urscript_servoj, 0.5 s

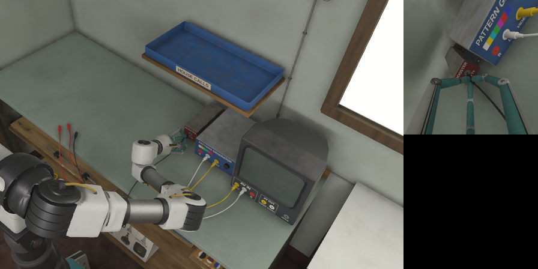R joints 57 33 -101 94 -11 -64 -75, 713 -83 48, 86 -1 -50, -50 1 -86, 4, tips 0 -7 198, 8 4 198, -8 3 198. Torso joints 394. Base. Camera -183 -690 1283, 58 34 -74, 57 -81 8
servoj([0.9925, 0.5722, -1.7611, 1.6427, -0.1925, -1.1144, -1.3127])
rq_move(249)
set_thumb([0.000, -0.007, 0.198])
set_index([0.008, 0.004, 0.198])
set_middle([-0.008, 0.003, 0.198])
set_torso([0.394])
set_base([0.000, 0.000, 0.0000])

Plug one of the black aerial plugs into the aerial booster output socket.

servoj([0.9875, 0.5767, -1.7624, 1.6578, -0.1987, -1.1264, -1.3113])
rq_move(255)
set_index([0.005, 0.002, 0.197])
set_middle([-0.004, 0.002, 0.197])
